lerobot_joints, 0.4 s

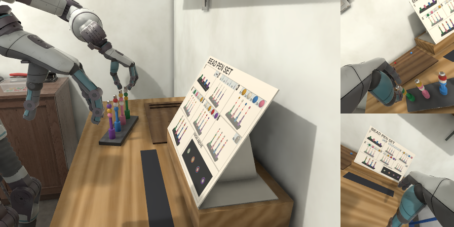R joints 67 85 -75 136 -136 60 -118, 489 -349 288, 0 0 -100, 100 0 0, 119, tips 21 -14 152, 30 130 154, 6 130 155. L joints 55 71 -77 132 25 -69 80, 498 278 176, 0 -1 -100, -99 -13 0, 21, tips 21 -37 153, 34 -79 155, 9 -79 154. Torso joints 566. Base. Camera 720 -845 482, -1 93 -37, 100 1 -1
{"right_j1.pos": 66.6, "right_j2.pos": 85.3, "right_j3.pos": -74.8, "right_j4.pos": 135.8, "right_j5.pos": -135.5, "right_j6.pos": 60.4, "right_j7.pos": -117.6, "right_grip.pos": 100, "right_thumb_x.pos": 21.3, "right_thumb_y.pos": -13.6, "right_thumb_z.pos": 151.9, "right_index_x.pos": 29.9, "right_index_y.pos": 129.6, "right_index_z.pos": 153.6, "right_middle_x.pos": 5.7, "right_middle_y.pos": 130.3, "right_middle_z.pos": 154.5, "left_j1.pos": 55.4, "left_j2.pos": 71.0, "left_j3.pos": -77.0, "left_j4.pos": 132.1, "left_j5.pos": 25.0, "left_j6.pos": -69.0, "left_j7.pos": 80.4, "left_grip.pos": 18, "left_thumb_x.pos": 21.2, "left_thumb_y.pos": -37.5, "left_thumb_z.pos": 152.8, "left_index_x.pos": 33.6, "left_index_y.pos": -79.0, "left_index_z.pos": 154.9, "left_middle_x.pos": 8.9, "left_middle_y.pos": -79.0, "left_middle_z.pos": 154.3, "t1.pos": 566.2, "forward.pos": 0.0, "left.pos": 0.0, "turn_left.pos": 0.0}

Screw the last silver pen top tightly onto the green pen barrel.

{"right_j1.pos": 66.6, "right_j2.pos": 85.3, "right_j3.pos": -74.9, "right_j4.pos": 135.7, "right_j5.pos": -135.5, "right_j6.pos": 60.3, "right_j7.pos": -117.7, "right_grip.pos": 100, "right_thumb_x.pos": 21.2, "right_thumb_y.pos": -13.5, "right_thumb_z.pos": 151.9, "right_index_x.pos": 30.0, "right_index_y.pos": 129.5, "right_index_z.pos": 153.6, "right_middle_x.pos": 5.7, "right_middle_y.pos": 130.2, "right_middle_z.pos": 154.5, "left_j1.pos": 55.3, "left_j2.pos": 70.6, "left_j3.pos": -77.1, "left_j4.pos": 132.1, "left_j5.pos": 24.4, "left_j6.pos": -69.9, "left_j7.pos": 80.9, "left_grip.pos": 14, "left_thumb_x.pos": 21.2, "left_thumb_y.pos": -39.5, "left_thumb_z.pos": 152.8, "left_index_x.pos": 33.6, "left_index_y.pos": -74.0, "left_index_z.pos": 154.0, "left_middle_x.pos": 8.9, "left_middle_y.pos": -76.0, "left_middle_z.pos": 154.3, "t1.pos": 566.3, "forward.pos": 0.1, "left.pos": 0.0, "turn_left.pos": 0.0}
